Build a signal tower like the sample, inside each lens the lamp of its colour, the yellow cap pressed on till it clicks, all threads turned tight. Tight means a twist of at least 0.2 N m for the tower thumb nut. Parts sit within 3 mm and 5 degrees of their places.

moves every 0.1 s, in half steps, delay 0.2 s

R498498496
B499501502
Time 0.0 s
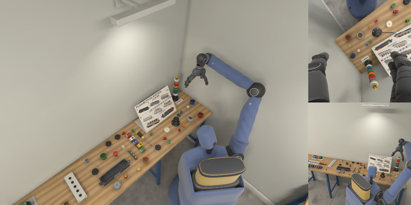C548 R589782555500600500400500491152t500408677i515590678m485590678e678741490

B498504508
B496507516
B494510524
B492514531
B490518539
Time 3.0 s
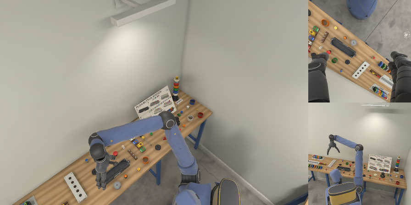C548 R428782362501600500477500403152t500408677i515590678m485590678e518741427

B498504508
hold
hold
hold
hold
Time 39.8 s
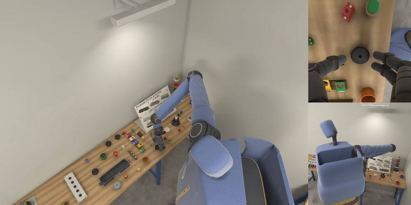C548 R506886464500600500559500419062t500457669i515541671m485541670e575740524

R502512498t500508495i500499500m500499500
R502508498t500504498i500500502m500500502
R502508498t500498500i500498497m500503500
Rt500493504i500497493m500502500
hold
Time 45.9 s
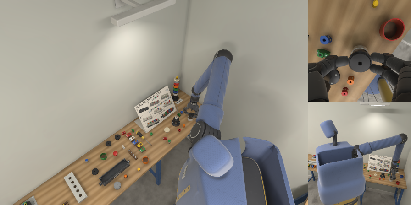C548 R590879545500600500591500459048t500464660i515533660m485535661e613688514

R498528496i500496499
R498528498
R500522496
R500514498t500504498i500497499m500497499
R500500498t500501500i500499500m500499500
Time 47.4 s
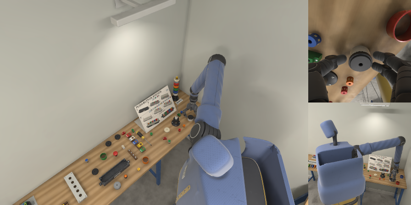C548 R590888544497597475591492460064t500455670i515542671m485542670e607700518

hold
hold
Rt500502498i500496494m500496494
Rt500505492i500495492m500495492
Ri500495493m500495493
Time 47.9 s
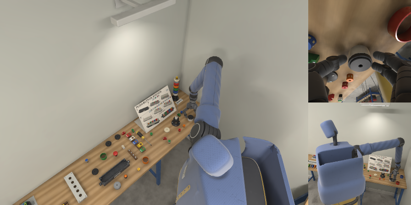C548 R590888544496593464591488460062t500458669i515542671m485541670e603706520

Ri500496494m500496494
Ri500495497m500495497
Rt500498504m500501500
Rt500499505i500500501m500500501
Rt500503503m500499500
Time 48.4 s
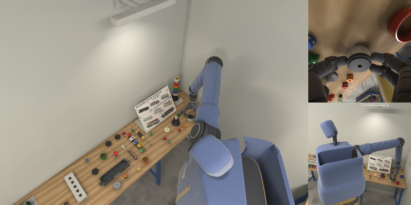C548 R590888544496593464591488460051t500461661i515534661m485534661e603706520

Rt500507500i500499500m500496499
Rt500505500i500497499
Rt500505497i500494496m500494497
hold
Ri500495498m500495498
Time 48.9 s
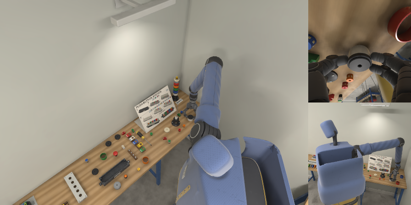C548 R590888544496593464591488460049t500462666i515534662m485534661e603706520

Rt500506496
hold
hold
hold
hold
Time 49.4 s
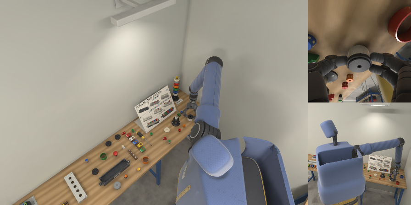C548 R590888544496593464591488460049t500462663i515532660m485533660e603706520

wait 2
R500476496
R498454496
R493426495e525458487
R489406491
R485390492
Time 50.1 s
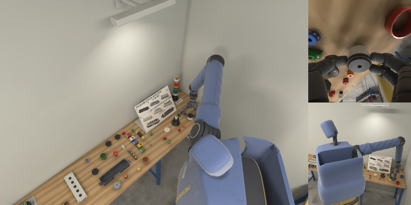C548 R589884544496593464591488460049t500462663i515532660m485533660e605702519

R483388490
R481388490
R479390490e521440473
R479388490e521442471
R477388491
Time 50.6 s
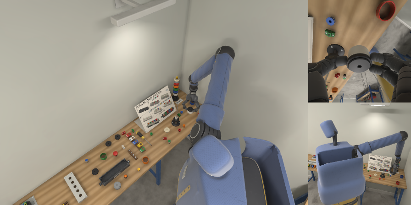C548 R585853542496594465591488459049t500462663i515532660m485533660e613680511

R477390491
R475388491
R473388489
R469390490e503450471
R464394488e501456474
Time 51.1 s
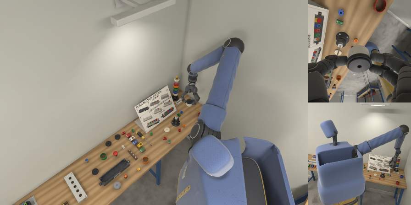C548 R579827540496594465591488459049t500462663i515532660m485533660e619660501

R458398487e495458476
R445410482
R433426478
R426462475
R427496477
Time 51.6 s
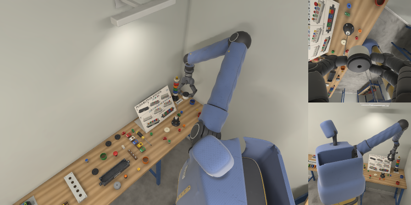C548 R566797536496594465591488459049t500462663i515532660m485533660e620645491

R448520484
R473528491
R491518493500500502500
R501504494
hold
